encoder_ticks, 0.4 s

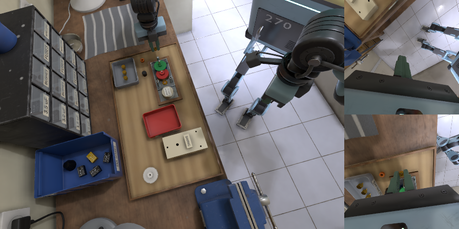R joints 130 84 -106 122 -89 88 -15, 385 -417 951, 1 0 -100, -80 60 -1, 13. L joints 130 23 -84 105 106 -98 -3, 425 55 1086, 0 0 -100, -100 -4 0, 0. Torso joints 423. Base. Camera 720 6 1532, -22 -28 -93, -61 79 -9
3531,3007,844,3436,1030,3052,1874,13,3527,2306,1097,3241,3260,931,2010,0,423,0,0,2048

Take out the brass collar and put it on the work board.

3483,3008,824,3434,989,2997,1873,9,3527,2306,1097,3241,3260,931,2010,0,423,0,0,2048
